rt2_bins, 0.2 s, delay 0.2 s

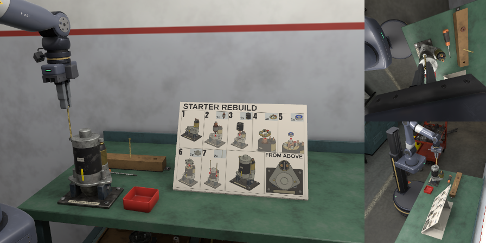R 399 1 301, 3 -1 -100, 98 20 3, 8. Camera -300 -674 495, 88 38 -27, 39 -92 -2

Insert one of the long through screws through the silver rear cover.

0 128 128 106 128 128 128 255
